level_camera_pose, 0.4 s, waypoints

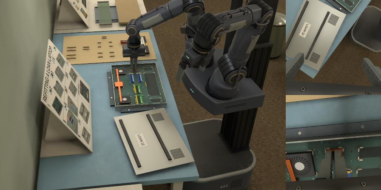R -36 1097 1693, 0 100 -1, 99 1 12, 5. L 183 793 1188, -18 96 22, 78 0 63, 110. Base. Camera 1907, 1 60 80, 100 -1 0
R491774673500600499599501512005 L546698547482596522578500563110 B500500500

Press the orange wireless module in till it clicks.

R491778673500600499599501512007
